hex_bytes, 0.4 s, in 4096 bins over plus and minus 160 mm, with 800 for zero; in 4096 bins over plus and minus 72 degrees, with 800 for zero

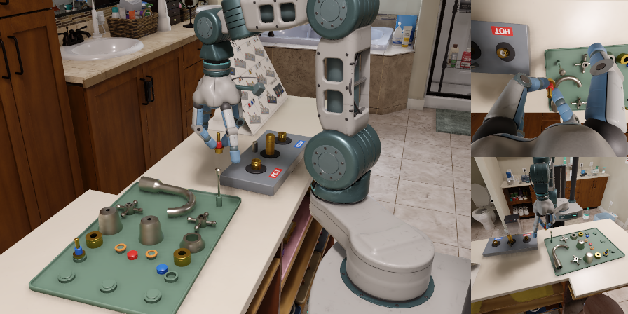R -42 429 991, 0 100 -1, -91 0 -41, 9, tips 0 -14 157, 98 0 156, 0 14 157, -97 0 156. Base. Camera 589, 0 43 90, 100 1 0

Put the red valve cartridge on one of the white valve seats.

5FF3B37698037FB836FFF800800800800800800800800800800800800800800800
